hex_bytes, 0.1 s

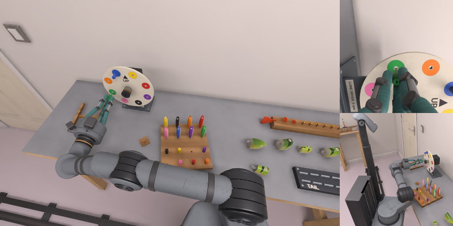R -267 537 488, 18 0 98, -65 -75 12, 12. Base. Camera 669, 0 79 61, 100 0 0

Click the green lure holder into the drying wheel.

8078008187F680B801FFF800800800
